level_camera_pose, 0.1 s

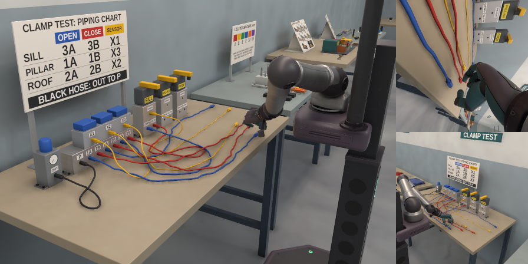R 273 630 1673, 37 67 65, -87 0 49, 12, tips 17 27 106, 17 66 108, 7 43 74, -9 40 66, -21 39 59. Base. Camera 671, 1 37 93, 100 -2 0
R568658668537567565413500549012t500500500i500500500m500500500r500500500l500500500 B500500500

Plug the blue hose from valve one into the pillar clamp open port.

R568659668i500499500l500500499
